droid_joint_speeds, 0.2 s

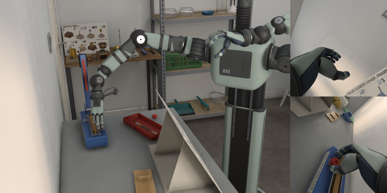R joints 119 45 -12 65 -34 -33 -58, 541 -474 81, 0 1 -100, 83 56 1, 32, tips 13 17 104, 20 62 105, 5 61 105, -8 34 55. L joints 154 45 63 137 23 30 -32, 434 2 452, 59 -50 -64, -49 41 -77, 49, tips 12 -8 104, 17 -70 105, 4 -70 105, -11 -71 102. Torso joints 739. Base. Camera 1567 433 755, -78 -50 -37, -53 85 -4

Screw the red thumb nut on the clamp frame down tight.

[-0.72, 0.19, 0.70, -1.06, -0.51, -1.11, -0.30, 0.60, 0.000, 0.000, 0.000, 0.000, 0.000, 0.000, 0.000, 0.000, 0.000, 0.000, 0.000, 0.000, 0.01, 0.01, 0.00, 0.01, 0.01, 0.00, 0.01, 0.39, 0.000, 0.000, 0.000, 0.000, 0.000, 0.000, 0.000, 0.000, 0.000, 0.000, 0.000, 0.000, 0.000, 0.000, 0.000, 0.00]
